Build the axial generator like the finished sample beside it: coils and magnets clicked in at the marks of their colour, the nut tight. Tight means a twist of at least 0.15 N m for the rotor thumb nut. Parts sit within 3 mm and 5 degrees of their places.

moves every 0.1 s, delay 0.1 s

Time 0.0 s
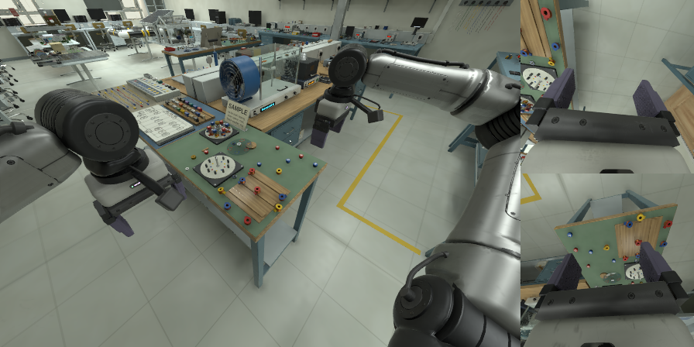C545 R549571360500600500434500425094e619536320 L450572298500600500433500425094e418540224 E452545

hold
B500500498
B500498493
B500496485
B500494476
B500492468
B500490460
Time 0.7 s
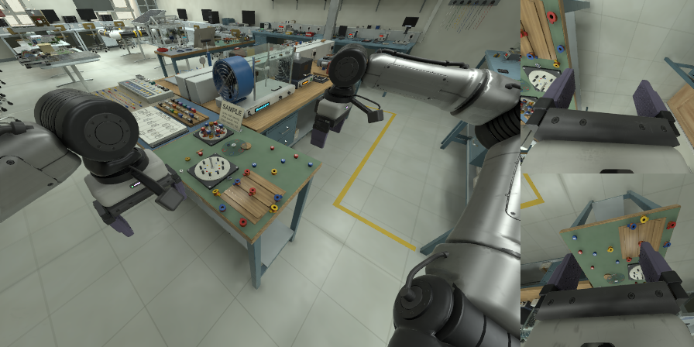C545 R549571360500600500434500425094e619536320 L450572298500600500434500425094e419540224 E452545

B501489453
B502487447
B502485441
B502482434
B504481429
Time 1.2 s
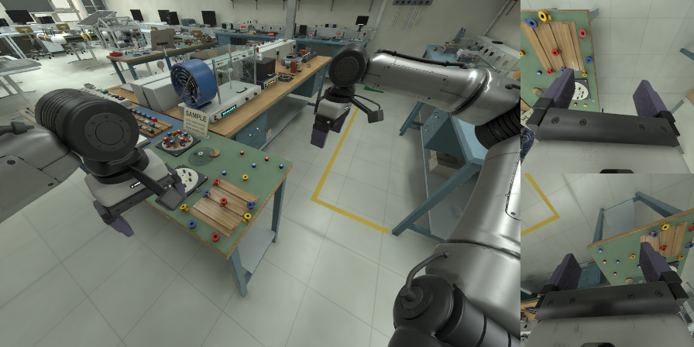C545 R549571360500600500434500425094e619536320 L450572298500600500434500425094e419540224 E452545

B506479424
B507478420
B508477417
B510477414
B512477412
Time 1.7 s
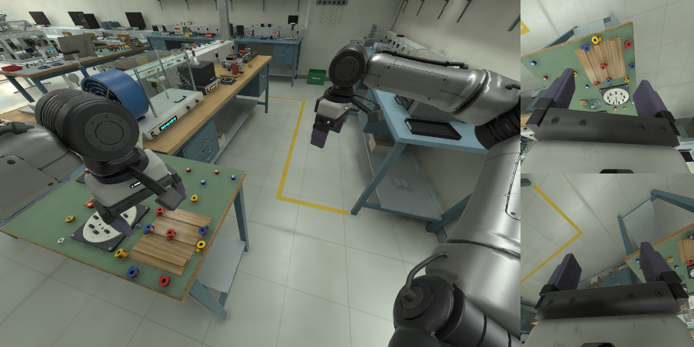C545 R549571360500600500434500425094e619536320 L450572298500600500434500425094e419540224 E452545

B514478411
B515478411
B516479411
B518480412
B519482414
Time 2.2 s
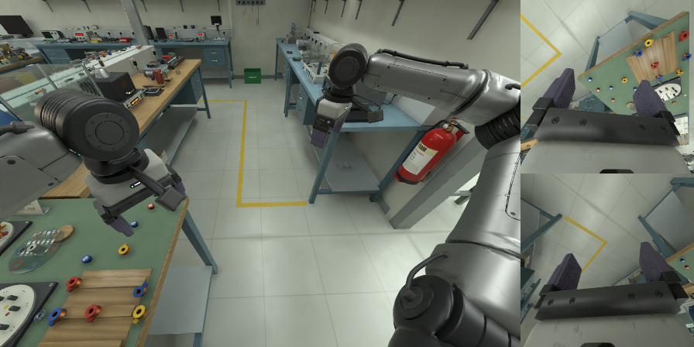C545 R549571360500600500434500425094e619536320 L450572298500600500434500425094e419540224 E452545

B519484417
B518486420
B517488423
B517490428
B516492434
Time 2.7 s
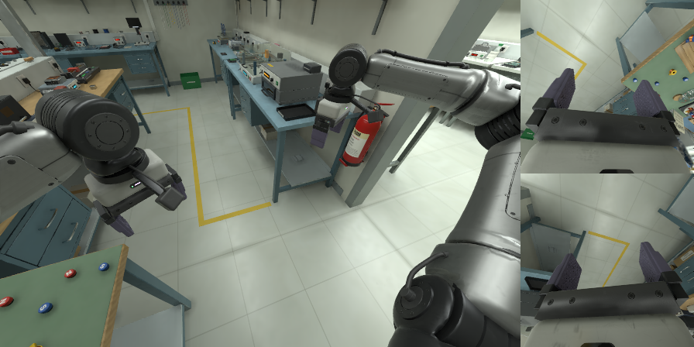C545 R549571360500600500434500425094e619536320 L450572298500600500434500425094e419540224 E452545

B515494440
B513495446
B511496452
B509497459
B507498467
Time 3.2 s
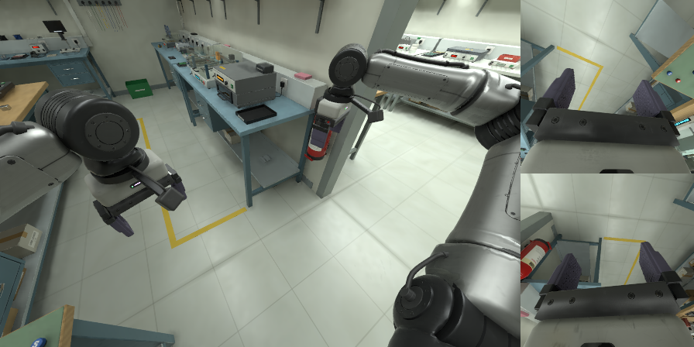C545 R549571360500600500434500425094e619536320 L450572298500600500434500425094e419540224 E452545

B506498475
B504499483
B502500491
hold
hold
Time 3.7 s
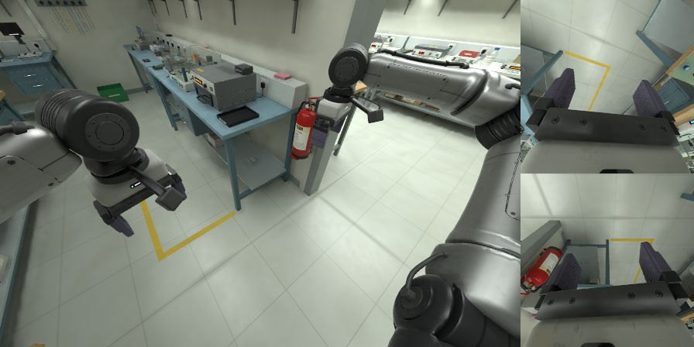C545 R549570360500600500434500425094e619536320 L450572298500600500434500425094e418540224 E452545

hold
hold
hold
R500497500e500497500 L500497500e500497500
R500491500e500491500 L500491500e500491500
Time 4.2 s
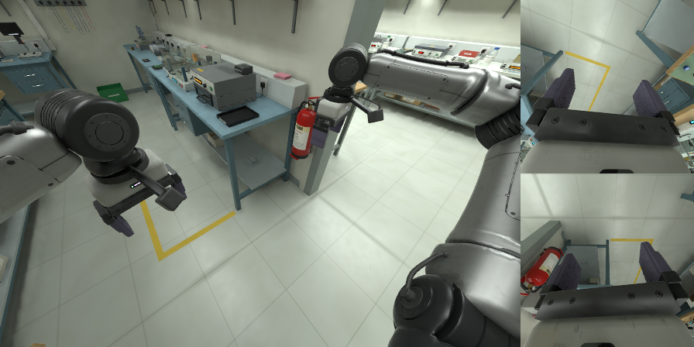C545 R549571360500600500434500425094e619536320 L450572298500600500434500425094e418540224 E452545

R500484500e500484500 L500484500e500484500
R500479500e500480500 L500479500e500479500
R500475500e500476499 L500475500e501476500
R500473500e499475499 L500473500e501476500
R500476500e499477500 L500476500e501478500
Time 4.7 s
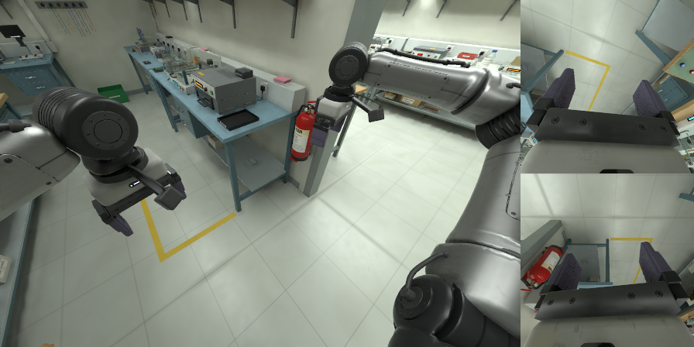C545 R549570360500600500434500425094e619536320 L450571298500600500434500425094e419540224 E452545

R500478500e500479500 L500478500e500479500
R500479500e500479500 L500479500e500478500
R500479500e500479500 L500479500e500479500
R500479500e500479500 L500479500e500479500
R500480500e500479500 L500480500e500480500
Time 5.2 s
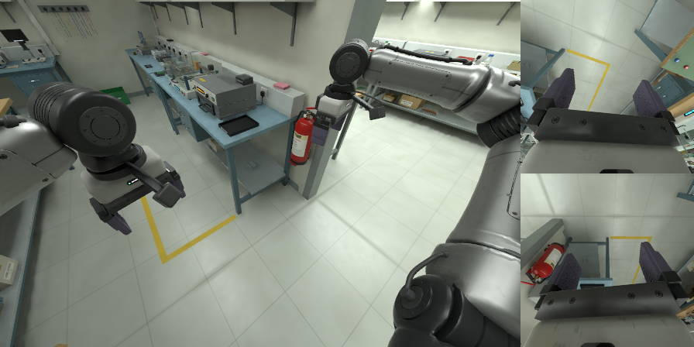C545 R549569360500600500434500425094e619535319 L450570298500600500434500425094e419539224 E452545

R500479500e500479500 L500479500e500479500
R500480500e500480500 L500480500e500480500
R500479500e500480500 L500479500e500479500
R500480500e500479500 L500480500e500479500
R500480500e500479500 L500480500e500479500
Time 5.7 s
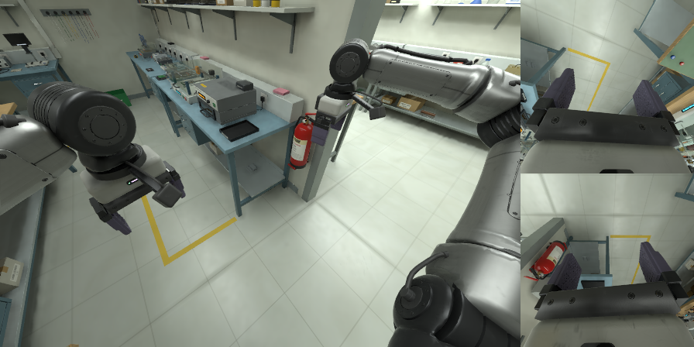C545 R549569360500600500434500425094e619535319 L450570298500600500434500425094e419539224 E452545

R500480500e500480500 L500480500e500480500
R500480500e500481500 L500480500e500481500
R500481500e500481500 L500480500e500481500
R500482500e500481501 L500482500e500481500
R500484500e501482501 L500485500e499482500
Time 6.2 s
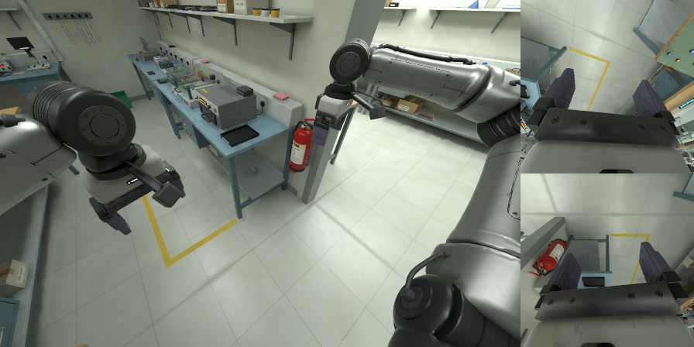C545 R549569360500600500434500425094e619535319 L450570298500600500434500425094e419539224 E452545

R500489500e501486502 L500490500e498486500
L500495500
L500499500
hold
hold
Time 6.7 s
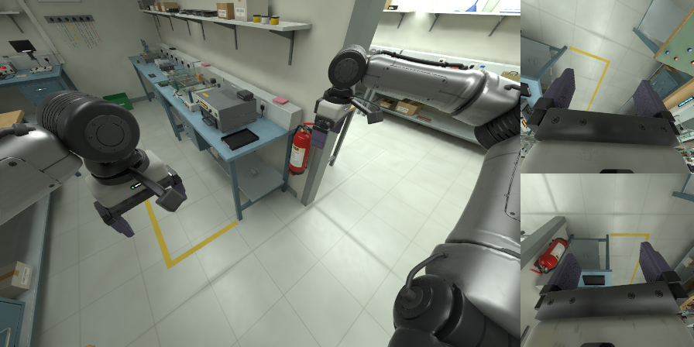C545 R549571360500600500434500425094e619537320 L450573298500600500434500425094e418540224 E452545

hold
E502500
E513500
E534500
E562500
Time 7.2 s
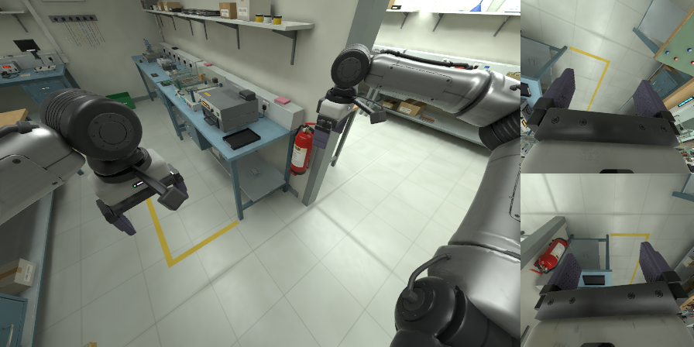C545 R552571359500600500432500427094e621536317 L452572299500600500432500427094e418540226 E453545

E592500
E619500
E643500
E661499
E674499
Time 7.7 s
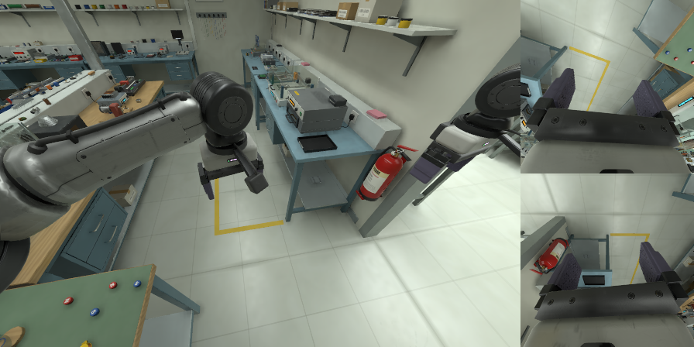C545 R610571315500600500404500472094e649536244 L494572315500600500404500472094e428540269 E484545

E680499
E680500
E674500
E662500
E643500
